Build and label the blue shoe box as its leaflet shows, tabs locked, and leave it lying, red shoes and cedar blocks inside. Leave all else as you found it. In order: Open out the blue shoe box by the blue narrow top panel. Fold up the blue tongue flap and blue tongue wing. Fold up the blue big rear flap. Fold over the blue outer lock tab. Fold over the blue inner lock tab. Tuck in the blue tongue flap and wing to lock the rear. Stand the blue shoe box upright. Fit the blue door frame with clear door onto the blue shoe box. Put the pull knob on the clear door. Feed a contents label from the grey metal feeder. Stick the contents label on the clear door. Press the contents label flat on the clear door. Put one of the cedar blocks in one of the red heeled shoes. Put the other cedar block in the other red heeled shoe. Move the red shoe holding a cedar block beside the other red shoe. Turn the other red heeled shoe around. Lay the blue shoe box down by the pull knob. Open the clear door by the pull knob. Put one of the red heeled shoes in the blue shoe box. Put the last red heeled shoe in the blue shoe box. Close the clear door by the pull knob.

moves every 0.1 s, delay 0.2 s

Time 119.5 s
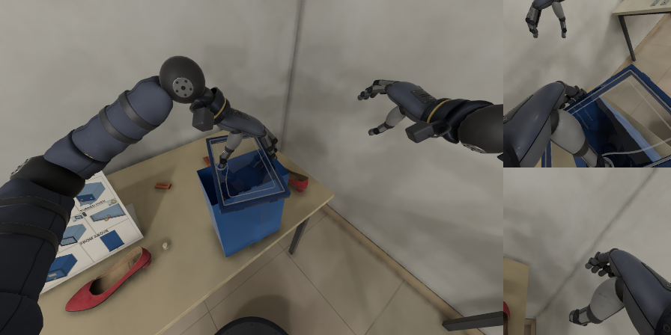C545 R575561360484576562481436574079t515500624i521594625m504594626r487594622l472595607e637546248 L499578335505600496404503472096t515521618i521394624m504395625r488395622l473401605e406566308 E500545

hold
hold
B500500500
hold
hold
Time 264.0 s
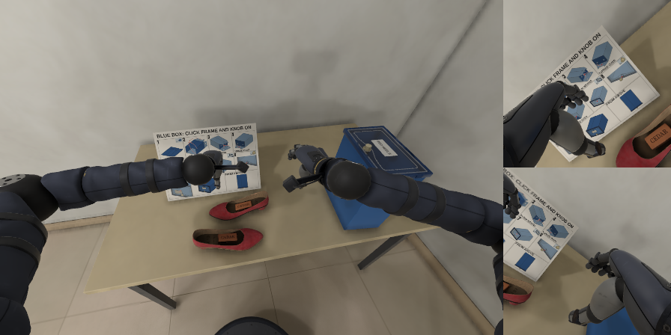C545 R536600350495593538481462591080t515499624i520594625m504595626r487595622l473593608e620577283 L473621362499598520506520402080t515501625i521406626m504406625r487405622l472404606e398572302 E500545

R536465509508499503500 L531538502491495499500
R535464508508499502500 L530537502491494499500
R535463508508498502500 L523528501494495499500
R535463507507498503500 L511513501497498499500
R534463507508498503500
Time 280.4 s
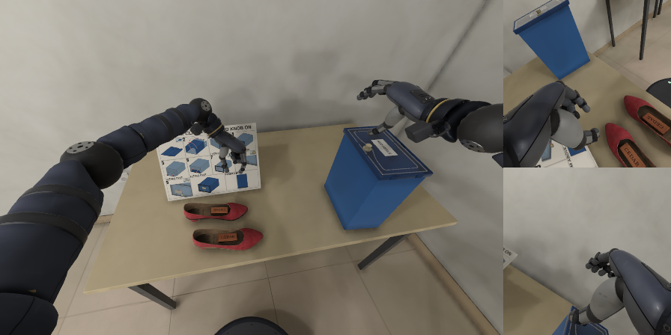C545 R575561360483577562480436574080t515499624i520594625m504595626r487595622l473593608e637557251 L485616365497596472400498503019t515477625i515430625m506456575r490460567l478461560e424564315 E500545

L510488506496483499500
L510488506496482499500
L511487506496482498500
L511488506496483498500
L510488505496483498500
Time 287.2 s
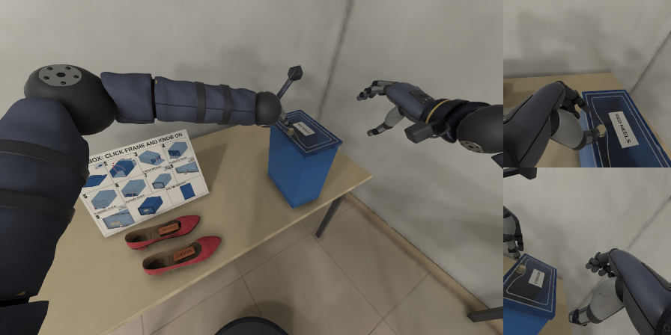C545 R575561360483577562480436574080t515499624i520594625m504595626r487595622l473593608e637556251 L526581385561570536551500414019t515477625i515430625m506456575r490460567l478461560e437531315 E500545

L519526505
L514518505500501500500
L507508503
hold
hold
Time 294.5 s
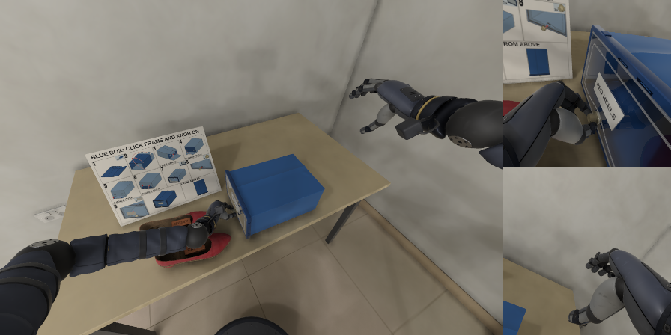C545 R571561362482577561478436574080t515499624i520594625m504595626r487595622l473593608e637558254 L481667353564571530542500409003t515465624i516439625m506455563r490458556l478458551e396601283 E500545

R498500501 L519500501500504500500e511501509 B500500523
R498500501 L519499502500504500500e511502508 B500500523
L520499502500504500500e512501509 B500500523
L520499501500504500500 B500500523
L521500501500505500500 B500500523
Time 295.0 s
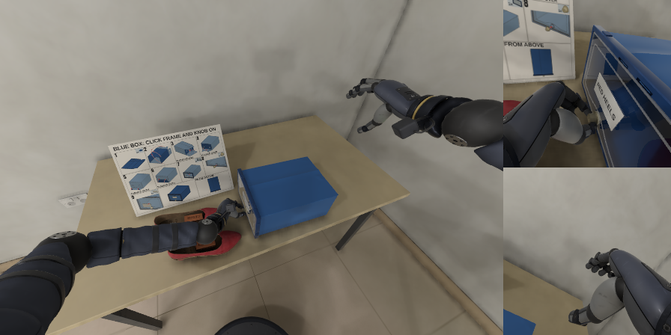C545 R569561363481577561477436573080t515499624i520594625m504595626r487595622l473593608e636558257 L490667354566571526536500407003t515465624i516439625m506455563r490458556l478458551e401602287 E500545

L521500500500505500500 B500500523
L520499500500504500500 B500500522
R501500499 L520499500500504500500 B500500521
R502500498 L520499500500504500500e514499509 B500500520
R502499498 L519500499500504500500e513498509 B500500518
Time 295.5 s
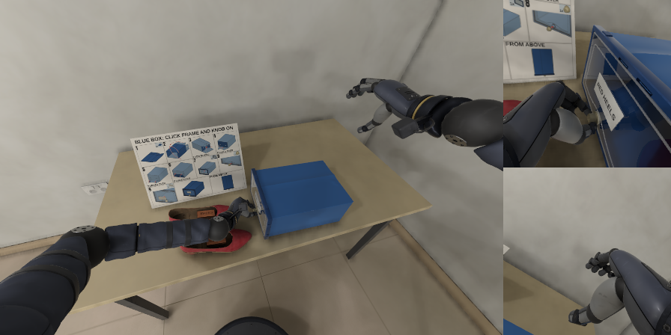C545 R569561363481577561477436573080t515499624i520594625m504595626r487595622l473593608e636558256 L503667354568570519527500404003t515465624i516439625m506455563r490458556l478458551e409603292 E500545

R503499498 L519499499500504500500 B500500516
R504500498500501500500 L517500499500504501500t503490497r500499500 B500500515
R503500498 L515499498500503500500 B500500514
R503500498 L513499498500503500500 B500500511
R504500498500501500500 L512500499 B500500509
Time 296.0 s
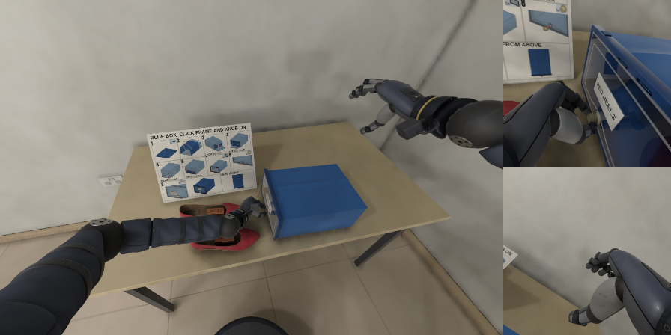C545 R571561362482577561478436574080t515499624i520594625m504595626r487595622l473593608e636558254 L513667354569571514520500402003t516465624i516439625m506455563r490457556l478458551e416603296 E500545

R505500497 L511500499500502500500 B500500507
R505499497500501500500 L509499498500502500500 B500500505
R505499497 L506499499
R504500497500501500500 L505500499500501500500
R504500497 L504500499500501500500e503497504
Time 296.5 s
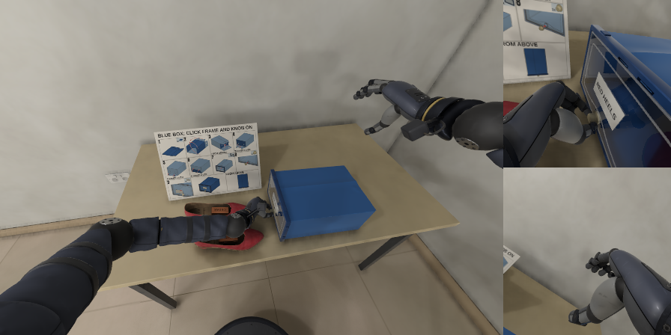C545 R573561361483577562479436574080t515499624i520594625m504595626r487595622l473593608e637557253 L519667353570571511516500401003t516466624i516439625m506455563r490457556l478458551e420604297 E500545

R503500498500501500500 L503499499500501500500e503496504
Le501498501
hold
hold
hold
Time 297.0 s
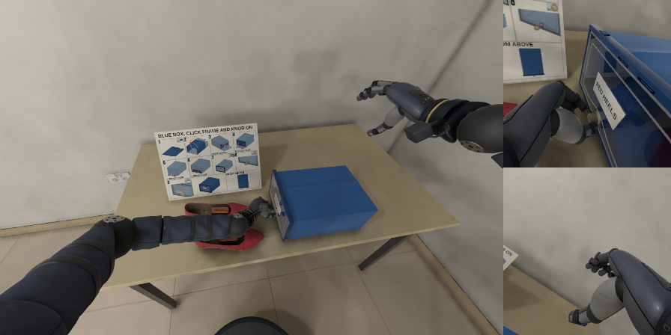C545 R575561360483577562480436574080t515499624i520594625m504595626r487595622l473593608e637556251 L521667353570571510515500401004t516466624i516439625m506455563r490457556l478458551e421603298 E500545

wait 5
R493520504494496497500t500508500i501492500m500492499r500492500l500495502 Lt500495499i500505499
R486540507488492495500t500504500i500499500m500500499r500495500l499498501 Lt500499500i500501500
R482547508486490494500t500515500i500493500m500497499r500495500l500498501 Lt500501500i500499500
R482545506487489494500t500504500i500496500m500495500r500496500l500497500 Lt500502500i500497500
R481542502488488493500t500503500i500496500m500495501r500496500 Lt501503500i500496500
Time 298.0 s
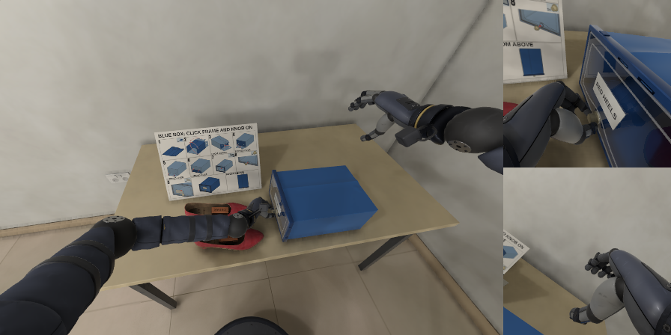C545 R572570362483583554473444578071t515504624i521590626m504591625r487590622l473590609e636558255 L521667353570571510515500401005t516466625i516439625m506455563r490457556l478458551e421603298 E500545

R481540500488487493500i500497500m500495501r500497500
R482539499489487494500t500510499i500495500m500498500 L501500500t500503500i500499500m500500502r500501502l500501501
R483538498490487494500t501522497i500489499m500496499 L503500501m500501507r500500504l501502505
R483537496491486493500t500498500i500501500m500499500 L504500501t499502500i499500500m500502507r500501504l500501504
R484534495491485493500i500504500e490505519 L503499500m500501506l500501502
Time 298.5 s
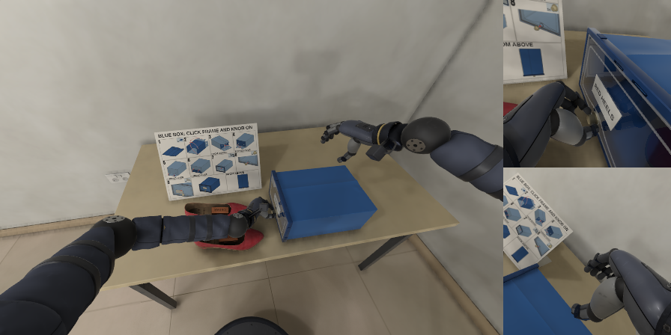C545 R562594362484594529449467580058t515512624i521584626m504586626r487586622l473587609e632564267 L521667353570571510515500401010t516470625i516435626m506455563r490457556l478458551e421603298 E500545

R486533494491485493500e489505519 Lt499501500r500500502l500500502
R489531494492485493500 L501500500m500500502r500500502
R491531494493485493500
R493529495494485493500 Lr500501502l500500502
R497527496495484493500
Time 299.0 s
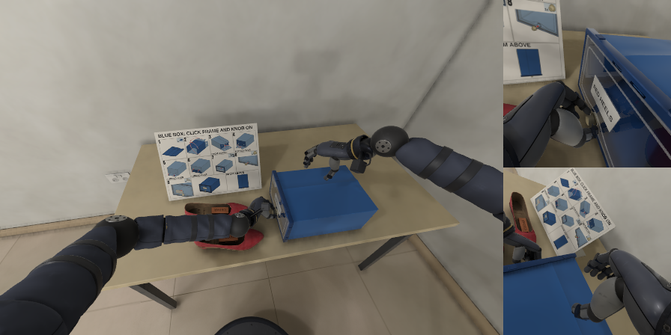C545 R554614358492599508425489566059t515510624i521584625m504585626r487585622l473587609e626569277 L522667353570571510515500401012t515472625i515434626m507457571r490458561l478460556e422603298 E500545

R500526497495485494500
R501527498497491496500 Lr500501501l501501501
R501527499 Ll501501500
R500519500
R500510499
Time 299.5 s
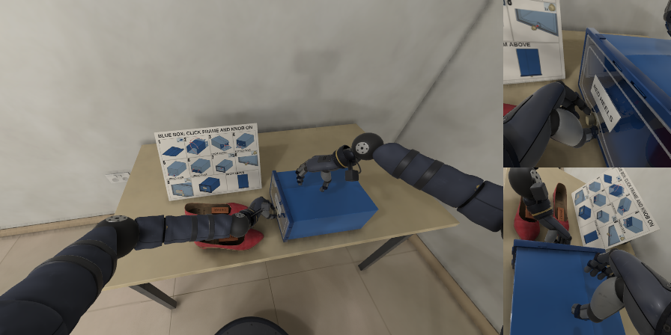C545 R553629356503600498410503544060t515510624i521584625m504585626r487585622l473587609e620574284 L522667353570571510515500401012t515472625i515434626m507457572r490459564l478460558e423604298 E500545

R500503500
hold
R500500500
hold
Lt500495500i500505500m500500503r500500502l500500502
Lt500494500i500506500
Li501506500
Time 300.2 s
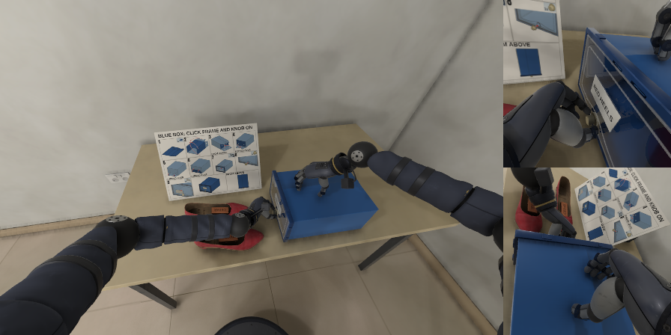C545 R553635356503600498410503544060t515510624i521584625m504585626r487585622l473587609e619576284 L522667353570571510515500401012t515472625i515434626m507457572r490460564l479461558e423604298 E500545

Lt500495500i501507500
Lt500498499i500504499
Lt500493498i501508497m500500498r500500499l500500499
Lt501491497i502509496m500500497r500500497l501500497
Lt501494498i501505498m500500497
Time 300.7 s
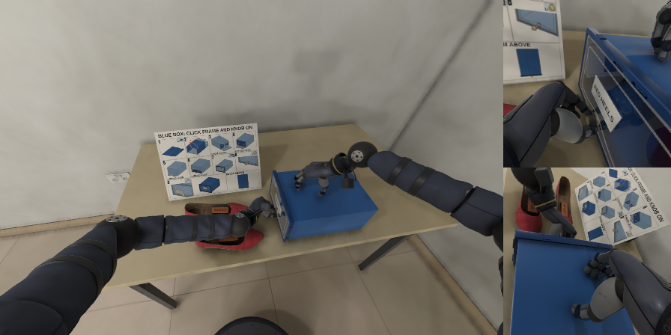C545 R553635356503600498410503544060t515510624i521584625m504585626r487585622l473587609e619576284 L522667353570571510515500401005t515468625i515439627m507457575r490459566l479461560e422604298 E500545

Lm500500497r500500497l501500497
Lm500500497r500500497
Lm500500497l500499498
hold
Lm500499498r499499498l500499499
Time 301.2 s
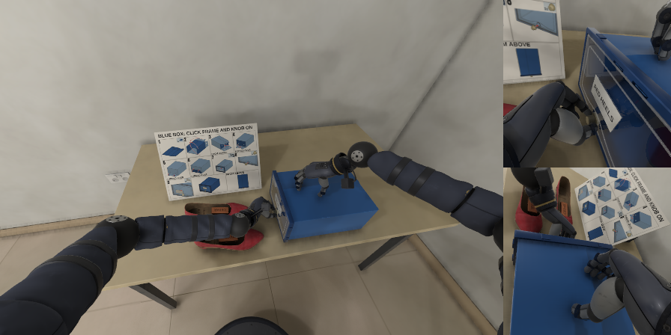C545 R553635356503600498410503544060t515510624i521584625m504585626r487585622l473587609e619576284 L522667353570571510515500401004t515467624i516440625m507457570r490460561l479461556e423604298 E500545

hold
L498499499500500501500
L497499499
L494498499500500502500
L491498499500500503500
L488496499500500503500
R500498500 L486494498499500504500
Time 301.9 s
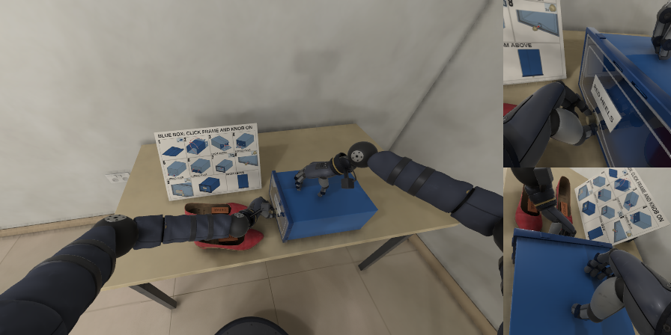C545 R553635356503600498410503544060t515510624i521584625m504585626r487585622l473587609e619576284 L521667353569572510515500401005t515467624i516440625m507456568r490459560l479460554e421603298 E500545

R500488500 L483491497499500505500
R498477500500499499500 L480488497499500506500t501493498i501507498m500500499l500500499e485481507
R486468504500495497500 L478484496499500507500t501492498i501508498m500500498r500499499e484477508
R473464509499491494500 L477480496499500509500t501491498i501509498m500500497r500499498l500499498e484474508
R466464512499490492500 L478476497498500509500t501490497i502510497r500499498
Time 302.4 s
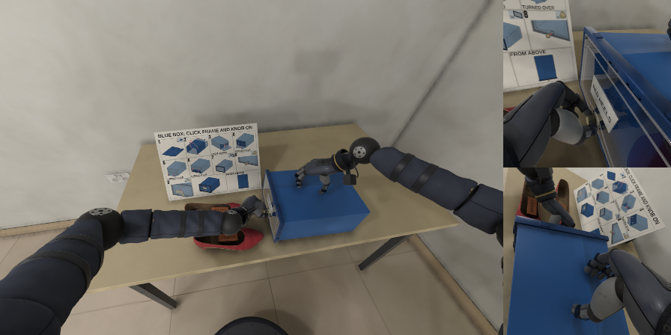C545 R552630356503600499410504544060t515510624i521584625m504585626r487585622l473587609e619575284 L512663352562578510515500401005t515467624i516440625m507455567r490459559l479460554e415596300 E500545

R465465512499489492500e469480535 L480472498498500509500t501488496i502511496m500500498r500499498l500499498
R463470512498487492500 L484468498498500510500m500500498r500499498
R461476513498486491500 L489466497498500511500i501511496e495468510
R458485513499486491500 L494465498498501510500e503467512
R458491514499486491500 L498465500498500510500e506468512
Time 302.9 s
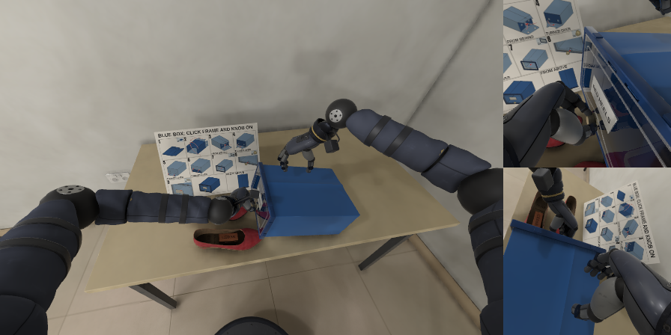C545 R536611362517599498405517525060t515510624i521584625m504585626r487585622l473587609e604565302 L501649350548587508515500401004t515466624i516440625m507455564r490457557l478458551e407581304 E500545

R458494514499486490500 L503465501498500510500e511472512
R458495514499486490500 L507466501499500509500e515473512
R457497512499486491500 L511467502499500508500
R461496512500487492500 L512475501499500508500t501496499
R476497507500492495500 L512480502499500507500t499505503i499496503m499501511r500503510l501503509
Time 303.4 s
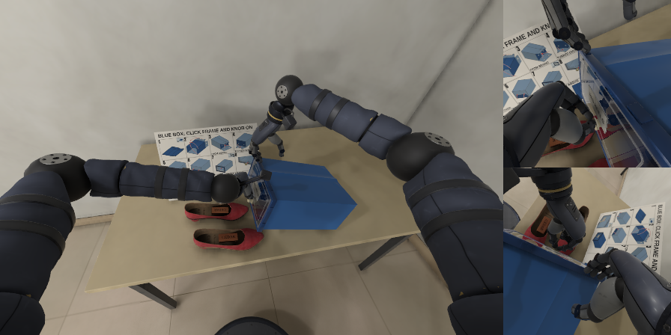C545 R513605370535594502406535498059t515510624i521584625m504584626r487585622l473587609e573558316 L499631350531595505515500401000t516459622i517448623m507455563r490457556l478458551e411565310 E500545

R493499503 L512483502499500505500t499503503i499497503
R502500501 L511487501499500504500t500500502i500500502
R503500500500500500500 L508492501499500503500t500495500i501505500
L504496501t500498499i500504499m500500501
R498500500 Lt500494498i501507498m500500499r500500499l500499499
